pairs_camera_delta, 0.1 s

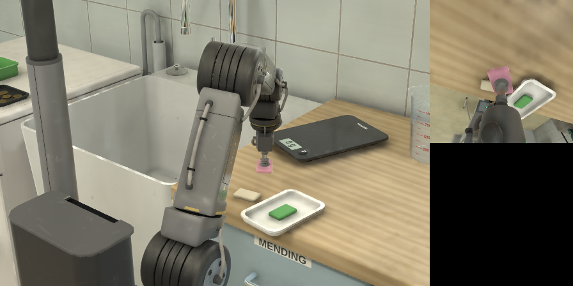R 113 51 1626, 2 90 43, 100 0 -6, 0. Camera 789, -2 -91 -42

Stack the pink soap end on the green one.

position x=+11 y=+18 z=-42 rotation rx=-0.4 ry=+8.5 rz=+4.3
